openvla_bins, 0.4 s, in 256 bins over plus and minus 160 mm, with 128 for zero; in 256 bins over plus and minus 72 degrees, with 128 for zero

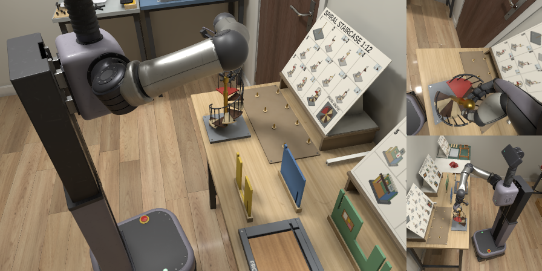R 78 -198 1159, -30 85 43, 75 -7 66, 19, tips 13 23 104, 20 54 105, 6 56 106, -9 34 51. Base. Camera 856, -5 -74 -67

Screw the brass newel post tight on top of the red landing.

128 129 127 133 191 184 13 128 129 128 128 127 128 128 127 128 128 128 126 128 128 128
